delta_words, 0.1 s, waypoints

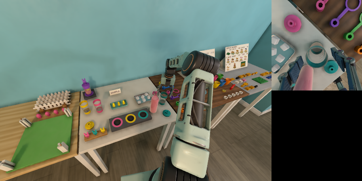R 241 623 657, 0 100 0, 98 0 -20, 85. Base. Camera 740, 0 66 75, 100 0 0

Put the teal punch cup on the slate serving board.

R right 0 tipaway 0 close 30 B500500500
